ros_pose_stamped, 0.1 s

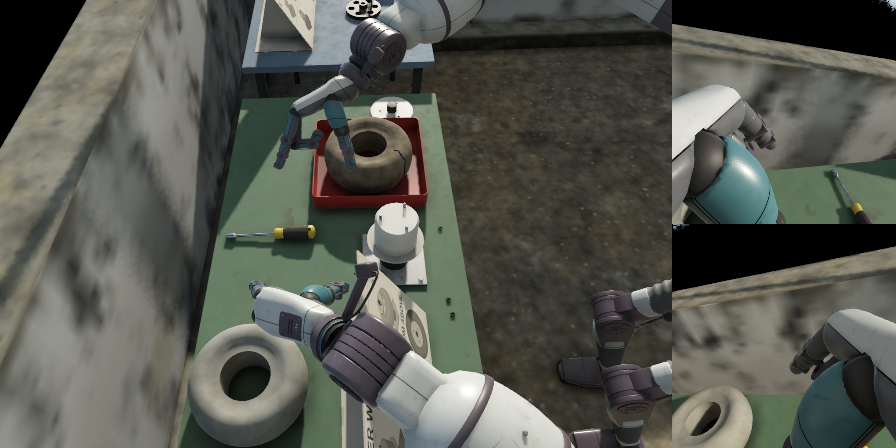R 885 -94 338, 1 72 -69, 100 -2 0, 84, tips 21 -14 152, 22 127 154, 8 55 93. L 888 185 334, 1 -72 -70, -100 -2 1, 85, tips 21 14 152, 21 -128 153, 9 -54 93. Base. Camera 765 589 1043, 8 -60 -80, -100 -7 -4
right_pose: {position: {x: 0.8851, y: -0.0942, z: 0.3375}, orientation: {x: -0.655, y: -0.645, z: -0.280, w: 0.276}}
right_gripper: {position: 0.0843}
right_thumb: {thumb_x: 0.0208, thumb_y: -0.0142, thumb_z: 0.1516}
right_index: {index_x: 0.0218, index_y: 0.1266, index_z: 0.1538}
right_middle: {middle_x: 0.0085, middle_y: 0.0546, middle_z: 0.0928}
left_pose: {position: {x: 0.8876, y: 0.1854, z: 0.3345}, orientation: {x: 0.660, y: -0.643, z: 0.276, w: 0.275}}
left_gripper: {position: 0.0845}
left_thumb: {thumb_x: 0.0214, thumb_y: 0.0141, thumb_z: 0.1518}
left_index: {index_x: 0.0214, index_y: -0.1277, index_z: 0.1534}
left_middle: {middle_x: 0.0087, middle_y: -0.0540, middle_z: 0.0926}
base: {forward: 0.0000, left: 0.0000, turn_left: 0.000}

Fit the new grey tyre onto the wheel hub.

right_pose: {position: {x: 0.8852, y: -0.0941, z: 0.3378}, orientation: {x: -0.655, y: -0.645, z: -0.280, w: 0.276}}
right_gripper: {position: 0.0847}
right_thumb: {thumb_x: 0.0206, thumb_y: -0.0144, thumb_z: 0.1515}
right_index: {index_x: 0.0212, index_y: 0.1298, index_z: 0.1526}
right_middle: {middle_x: 0.0085, middle_y: 0.0546, middle_z: 0.0926}
left_pose: {position: {x: 0.8874, y: 0.1853, z: 0.3347}, orientation: {x: 0.660, y: -0.643, z: 0.275, w: 0.274}}
left_thumb: {thumb_x: 0.0211, thumb_y: 0.0137, thumb_z: 0.1521}
left_index: {index_x: 0.0212, index_y: -0.1294, index_z: 0.1530}
left_middle: {middle_x: 0.0088, middle_y: -0.0543, middle_z: 0.0923}
base: {forward: 0.0138, left: 0.0325, turn_left: -0.009}
